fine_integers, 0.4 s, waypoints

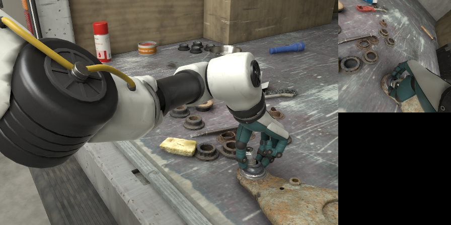R 408 -622 53, -10 10 -99, 69 -71 -14, 34, tips 17 27 122, 23 76 125, 6 75 124, -10 40 61, -21 40 55. Camera -163 -592 449, 87 22 -45, 23 -97 -3
40777,-62164,5331,-27835,-11353,829,3376,1667,2667,12215,2326,7613,12497,575,7473,12414,-970,4009,6083,-2088,4002,5509

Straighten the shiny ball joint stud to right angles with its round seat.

40690,-62125,4868,-26493,-10683,1642,1713,1660,4681,11695,2224,6224,12262,574,6191,12114,-967,4100,5698,-2121,4102,5170
